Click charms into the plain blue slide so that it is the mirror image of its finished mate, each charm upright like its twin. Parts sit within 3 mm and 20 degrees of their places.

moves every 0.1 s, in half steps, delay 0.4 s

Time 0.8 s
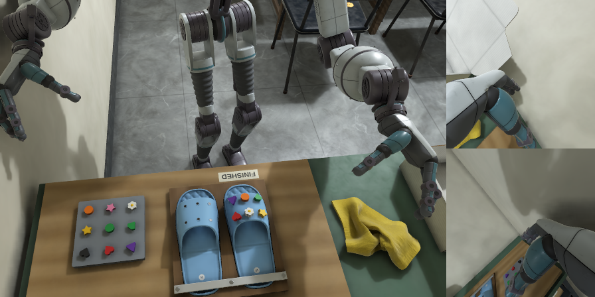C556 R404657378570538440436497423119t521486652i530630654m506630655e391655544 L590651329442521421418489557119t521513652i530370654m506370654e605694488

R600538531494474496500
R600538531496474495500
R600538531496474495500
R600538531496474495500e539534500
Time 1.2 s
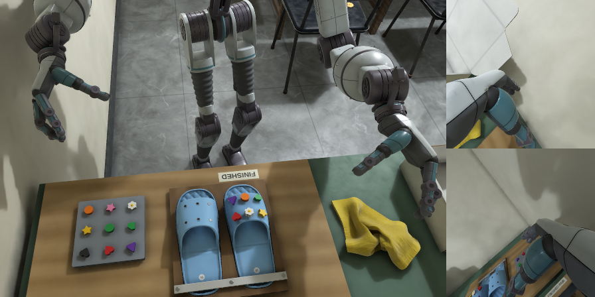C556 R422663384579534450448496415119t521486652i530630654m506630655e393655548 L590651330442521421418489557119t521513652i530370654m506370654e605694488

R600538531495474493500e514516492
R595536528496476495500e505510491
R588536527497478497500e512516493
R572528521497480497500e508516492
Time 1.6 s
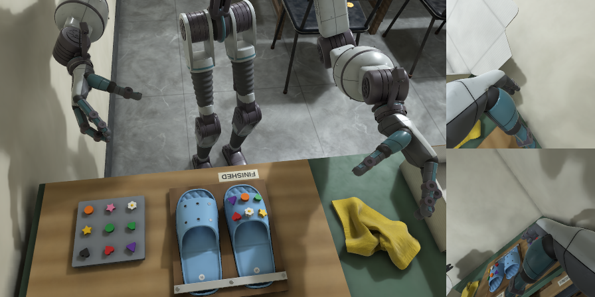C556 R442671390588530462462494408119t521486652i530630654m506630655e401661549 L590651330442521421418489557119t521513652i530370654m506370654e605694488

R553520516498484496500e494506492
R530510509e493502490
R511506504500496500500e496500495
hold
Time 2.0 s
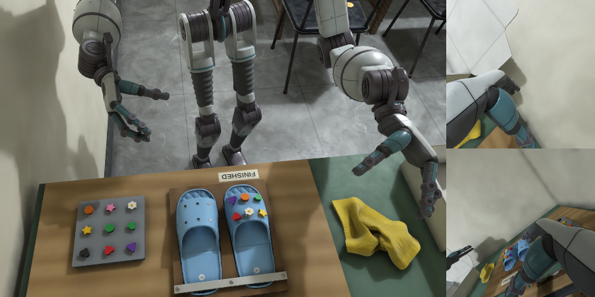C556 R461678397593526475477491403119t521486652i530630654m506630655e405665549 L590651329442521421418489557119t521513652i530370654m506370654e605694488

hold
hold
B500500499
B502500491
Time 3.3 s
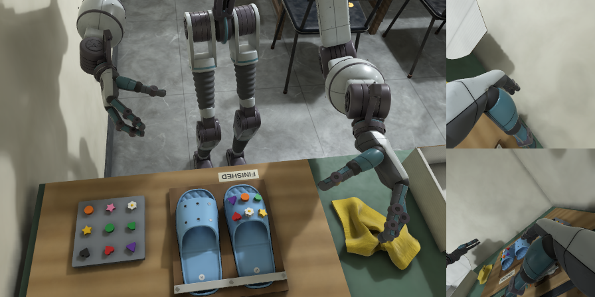C556 R453680403591525467469491405119t521486652i530630654m506630655e413666558 L565651317432521430427489568119t521513652i530370654m506370654e603694471

B510499443
B507500456
B504500471
hold
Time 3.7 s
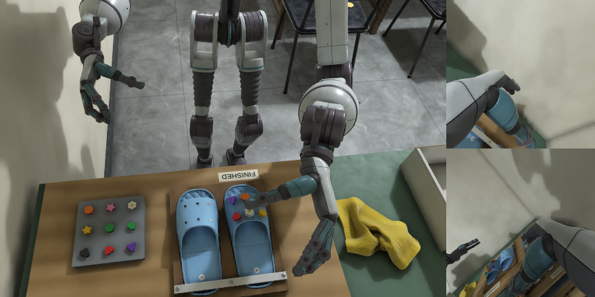C556 R434680412582525449449491414119t521486652i530630654m506630655e427666573 L524651304418521446443489582119t521513652i530370654m506370654e594694447

hold
hold
hold
hold
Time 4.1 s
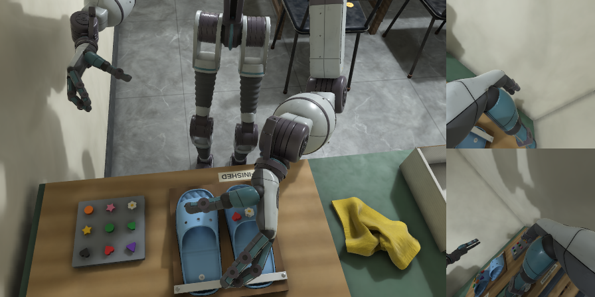C556 R423681420574525438438491422119t521486652i530630654m506630655e438666581 L498651301412521458455489588119t521513652i530370654m506370654e587694434

hold
Li499500500m500508500
Li496500500m500532494
Li493500499m501562471
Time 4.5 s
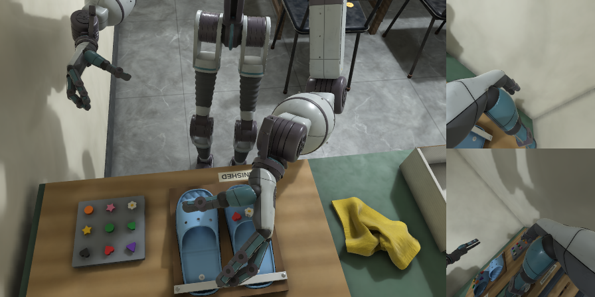C556 R423680421574525438438491422119t521486652i530630654m506630655e438666581 L498651302412521458455489589119t521513652i530370654m506370654e587694434

Li493500499m502563446
Lm502538452
Lm501513473
Lm501503491
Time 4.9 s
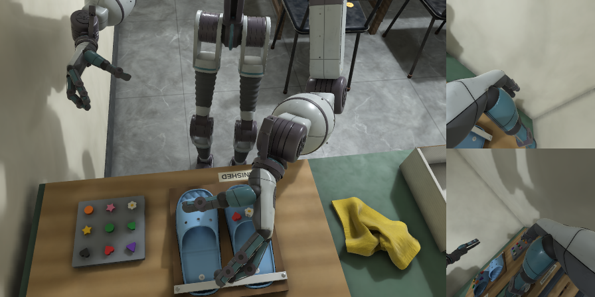C556 R423680421574525438438491422119t521486652i530630654m506630655e438666581 L498651302412521458455489589111t521514652i527371654m506393651e587694434

Lm501501493
hold
Lm500500497
hold
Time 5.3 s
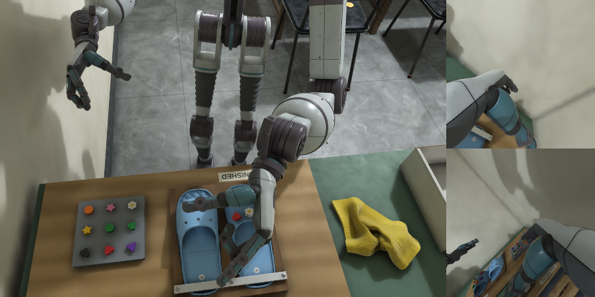C556 R423680421574525438438491422119t521486652i530630654m506630655e438666581 L498651302412521458455489589085t521514652i522371653m508445599e587694434

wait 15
L492506507499502494500t500499500i500508502
L484512518500506487500t500495501i500512502
L468520531499512479500t500492501i500513501
L458526541499516472500t500490501i500511500
L451532546499518469500t500490500i500510500
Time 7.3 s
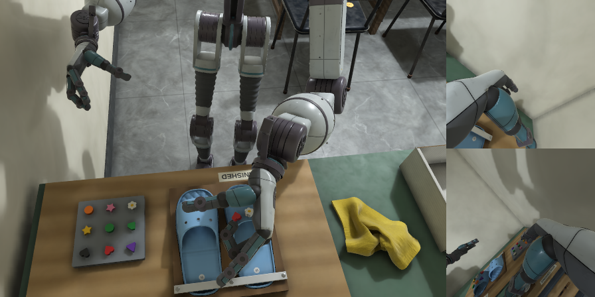C556 R423680421574525438438491422119t521486652i530630654m506630655e438666581 L498651302412521458455489589085t521514652i522371653m508445593e587694434

L449534549500518467500t500490500i500510499
L448536550500518464500t500490500i500511494e521482473
L448534550500520464500t500489500i501511488e519478469
L448534550500520464500t500490497i502510484e512478466
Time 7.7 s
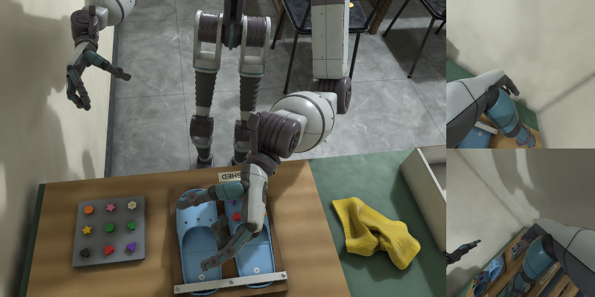C556 R423680421574525438438491422119t521486652i530630654m506630655e438666581 L492656307413532464460495592069t522506653i522386654m508445593e590693432

L446534549500520464500t501489491i503509487
L446538549500520464500t502489483i502509493
L446534549500520464500t502491483i501509498
L447530548500520464500t501492489i500503500
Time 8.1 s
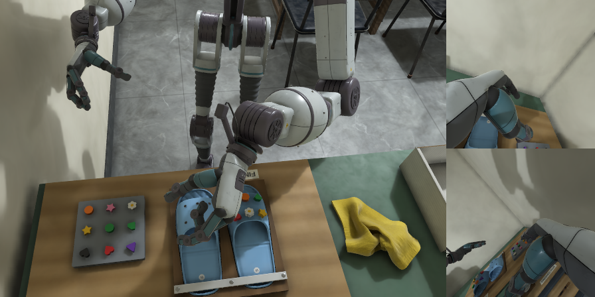C556 R423680421574525438438491422119t521486652i530630654m506630655e438666581 L482664318419553474471504596049t522493653i522401648m508445593e593690428

L450526544500518464500t500492496i500503500
L453520537500518464500t499497501e474474452
L456516534500520464500t500497501i501508497m500500498e472470448
L459510529500520464500t500500499i500501500m500501500e469466445
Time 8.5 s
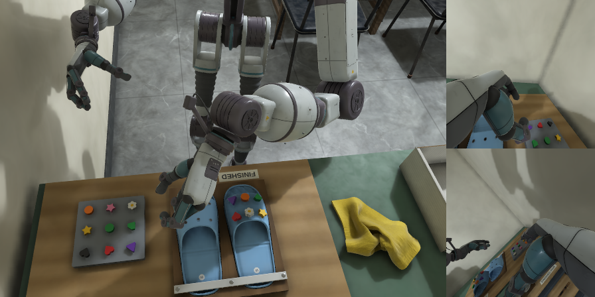C556 R423680421574525438438491422119t521486652i530630654m506630655e438666581 L472672328431571483486509599028t524478638i525413635m508445593e592687422

L462510529502518466500t501496498m500500501e464468449
L462506526499518466500t501493497i501503499m500500499
L463506524500520464500t501486495i502512494m500500496
L464508523500520464500t500500501i500498500m500500501
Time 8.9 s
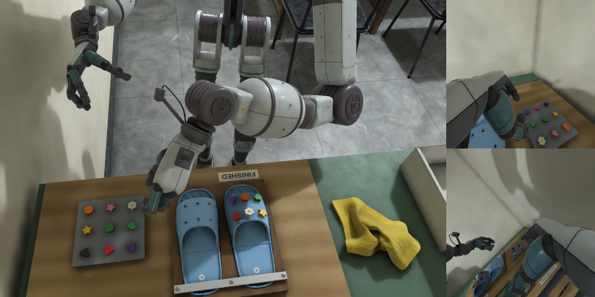C556 R423680421574525438438491422119t521486652i530630654m506630655e438666581 L463677337449586490501512599020t524472635i526417635m508445593e587682413

L466510524500518464500t500503502m500500502
L466526524500518464500
L464540523500518467500
L475562516500512477500e473492492
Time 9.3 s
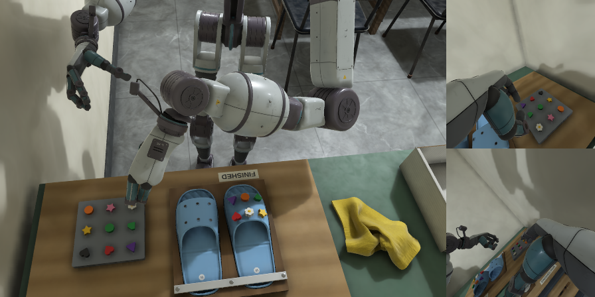C556 R423680421574525438438491422119t521486652i530630654m506630655e438666581 L456679342471595495517510598009t525464631i527423633m509446591e579676403

L488576509499506489500e495508506
L498568503500502497500
L500548503
L501520498
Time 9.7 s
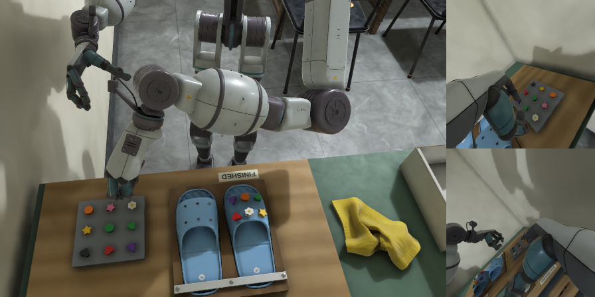C556 R423680421574525438438491422119t521486652i530630654m506630655e438666581 L450684347494600497531504595015t525467633i526416635m508446593e569670396

hold
hold
hold
L500500500
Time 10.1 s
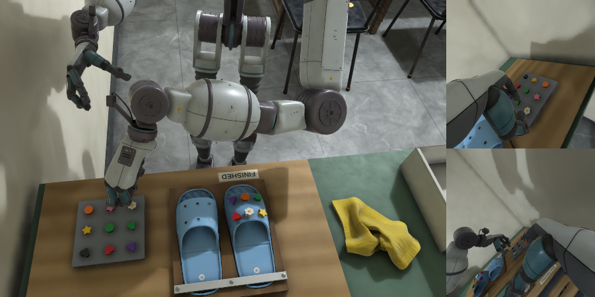C556 R423680421574525438438491422119t521486652i530630654m506630655e438666581 L449697348499600497534503594015t525467633i526416635m508446593e568672398

L500508497
L499524492
L499542489
L500554484500502500500
L501552486
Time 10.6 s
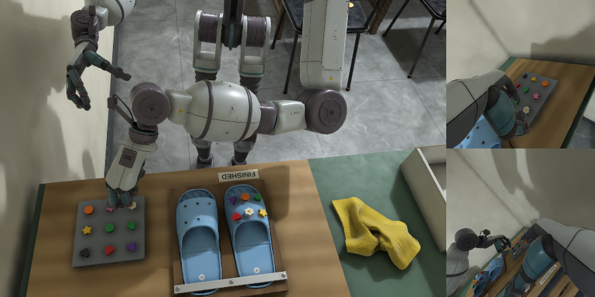C556 R423680421574525438438491422119t521486652i530630654m506630655e438666581 L449698348499600497534503594015t525467633i526416635m508446593e569673398

L501542488e506504505
L501528496
L500520497
L500514500
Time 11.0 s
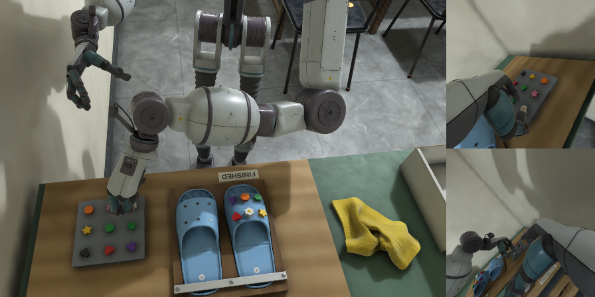C556 R423680421574525438438491422119t521486652i530630654m506630655e438666581 L449705346499600498535503594015t525467633i526416635m508446593e569674400

hold
L501504498
Lt500501500
hold
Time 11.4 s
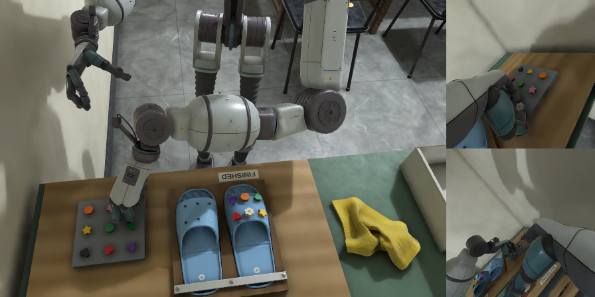C556 R423680421574525438438491422119t521486652i530630654m506630655e438666581 L449712345499600497535503594015t525467633i526416635m508446593e570675401

hold
L500506500t499501501
L500508500i499500501
hold
L501508498
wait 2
L502504497t500497501i500503501
L504500495t500496501i500504501
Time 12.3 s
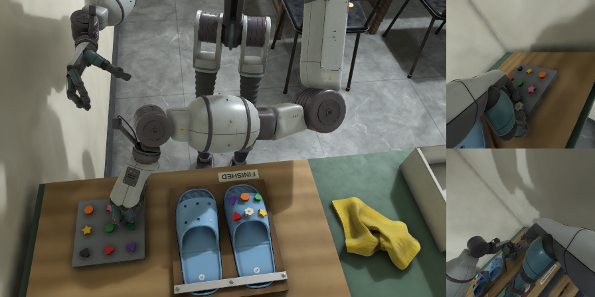C556 R423680421574525438438491422119t521486652i530630654m506630655e438666581 L449713345499600497535503594015t524467633i526417635m508446593e569676402

Lt500496500i500505500
L501500498t500497500i501505500
Lt500498500i501505500
Lt500498500i501505500
Lt500502500i500501500
Lt500500499i500501499m500500499
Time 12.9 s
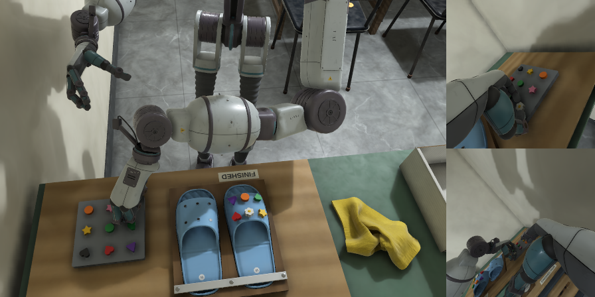C556 R423680421574525438438491422119t521486652i530630654m506630655e438666581 L449712344499600497535503594010t524464633i526421635m509446593e570675401

Lt500497498i500503498m500500496
Lt501495498i501504498
Lm500500496
L500498500t501494499i501505499m500500496
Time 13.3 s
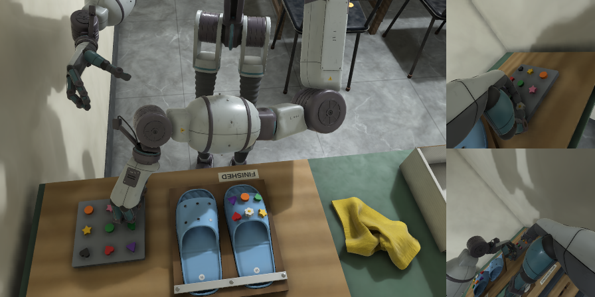C556 R423680421574525438438491422119t521486652i530630654m506630655e438666581 L449712344499600497535503594007t524463634i527425636m509446593e570675401

L500490500m500500496
L500478500i500505498m500500496
L500458500t500494498i500506497m500500496
L503440500t500496498i500505498m500500496e500480480
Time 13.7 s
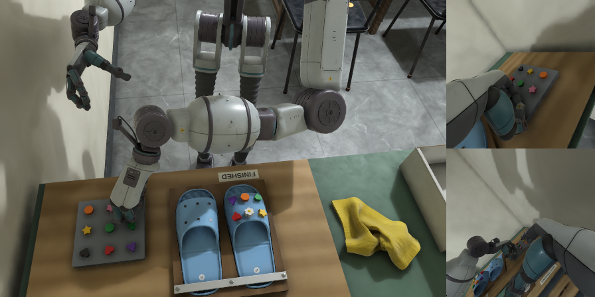C556 R423680421574525438438491422119t521486652i530630654m506630655e438666581 L449712344499600497535503594006t524462633i527425635m509446589e570675401

L518426496498500499500t500497499i501504499e513474474
L540422491494500498500m500499499
L569444483490500497500
L591468478487500497500t501496499i501505498
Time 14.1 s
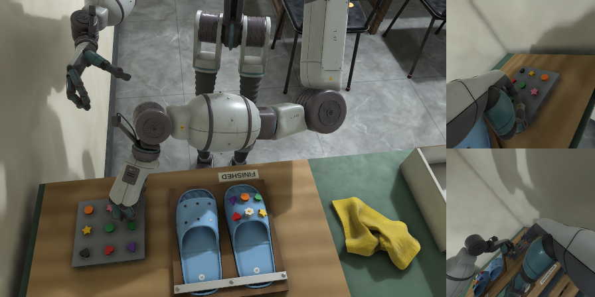C556 R423680421574525438438491422119t521486652i530630654m506630655e438666581 L449708344499600497535503594005t524462633i527426635m509445584e569675400

L605486473484500498500t501495498m500500499e601490508
L607488474482500496500i501506497m500500498e605486512
L605490473482500496500t501494498e604482516
L602492474482500496500t501495498e600484522
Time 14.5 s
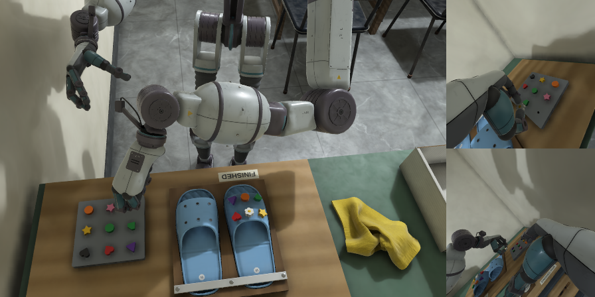C556 R422680421574525438438491422119t521486652i530630654m506630655e438666581 L456694342500600493535507593006t524462633i527426636m509445581e575670396

L594498475484500498500e591486526
L581506477487500497500e576488527
L549518483e546494519
L520526488
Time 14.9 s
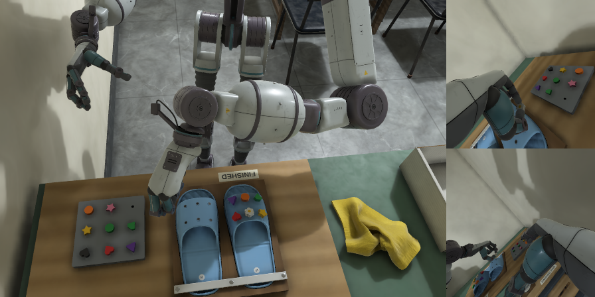C556 R423680421574525438438491422119t521486652i530630654m506630655e438666581 L478691337502598481535517592006t524462633i527426636m509445580e596668399

L499522494
L497508498498500499500
hold
hold
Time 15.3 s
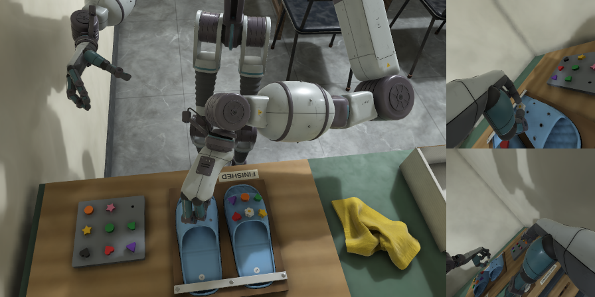C556 R423680421574525438438491422119t521486652i530630654m506630655e438666581 L494691332503596472536525590006t525462633i527426636m509445579e611665404

hold
hold
L497502500496498502500
L496506502495496503500
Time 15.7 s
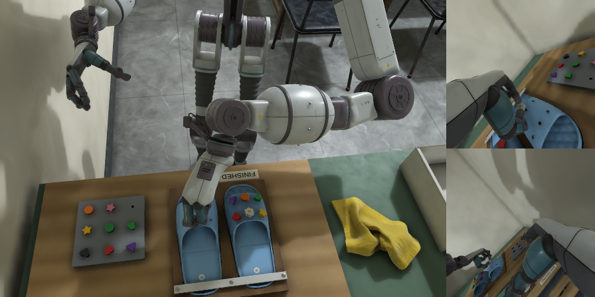C556 R422680421574525438438491422119t521486652i530630654m506630655e438666581 L494694331503596472536525590006t525462633i527426636m509445579e611666404

L495508503493494505500
L497506500493494502500
L500506500496498502500
L500506500
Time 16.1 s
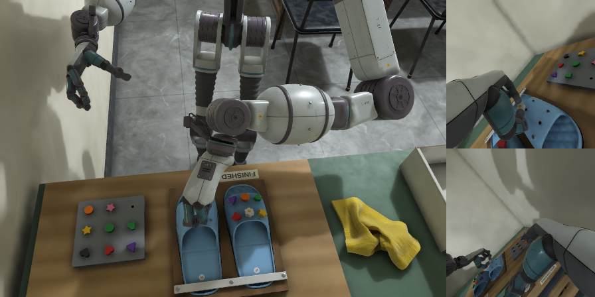C556 R423680421574525438438491422119t521486652i530630654m506630655e438666581 L494694331503596471535526590006t525462633i527426636m509445579e611666405

L501508498
L500510497
L501512496
L500510497
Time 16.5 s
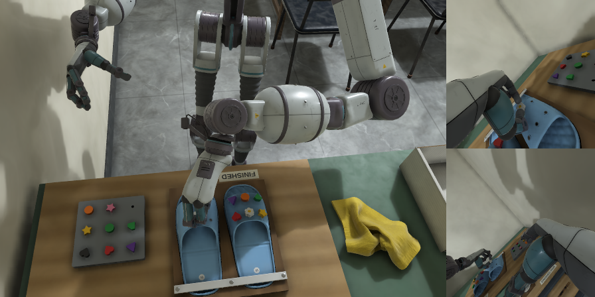C556 R423680421574525438438491422119t521486652i530630654m506630655e438666581 L493696331502595467532530590006t525462633i527426636m509445579e610669407

hold
hold
Lt500496499i500504498
Lt500499499i500502499
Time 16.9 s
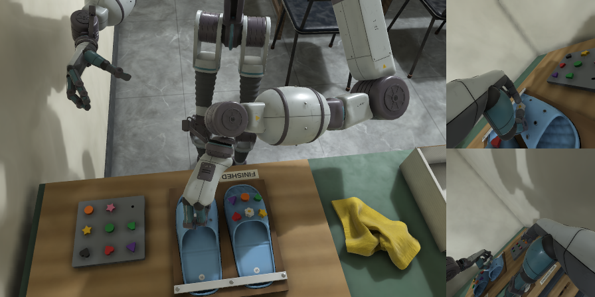C556 R423680421574525438438491422119t521486652i530630654m506630655e438666581 L493697330502595467532530590006t525462633i527426636m509445579e611669407

Lt500501500i500499500
hold
Lt500501500i500499500
Li500499500
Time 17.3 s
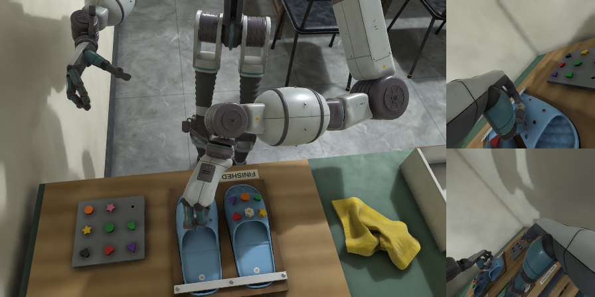C556 R423680421574525438438491422119t521486652i530630654m506630655e438666581 L493698330502595467532530590006t524462633i527426635m509445579e610669408

Lt500504500i500497500
hold
Lt500502500m500500501
Lt500499500i499498499m500501506
L500498500t500497500m500502509
L500488503m500501509
L498476503t500498500i500499500m500500507
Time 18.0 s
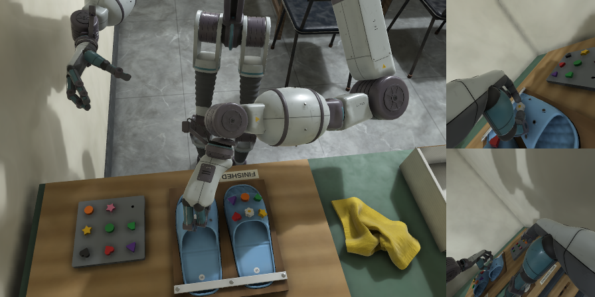C556 R423680421574525438438491422119t521486652i530630654m506630655e438666581 L493698330502595467532530590012t524466633i527422636m509445579e610669408

L492472494494500501500
L488478483490500503500m500499503e495494491
L490494480490500503500
L494504482493502502500
